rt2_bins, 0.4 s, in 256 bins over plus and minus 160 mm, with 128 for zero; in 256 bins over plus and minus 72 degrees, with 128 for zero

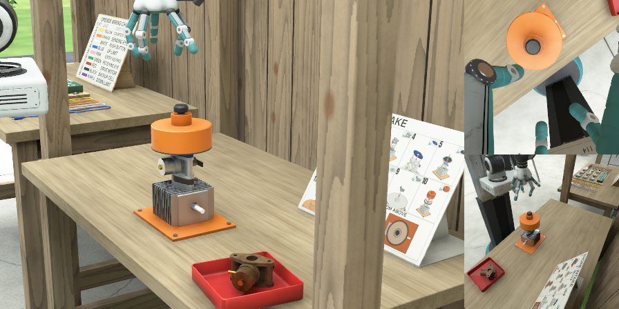R 422 -36 1158, 0 -1 -100, -99 -16 0, 79, tips 0 -48 147, 112 -37 129, 28 38 146, -28 38 147, -111 -36 131. Base. Camera 31 -1671 1395, 32 91 -28, 94 -33 0

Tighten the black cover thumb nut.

1 128 128 128 128 128 128 127 128 128 128 128 128 128 128 128 128 128 128 128 128 128 128 128 128 128
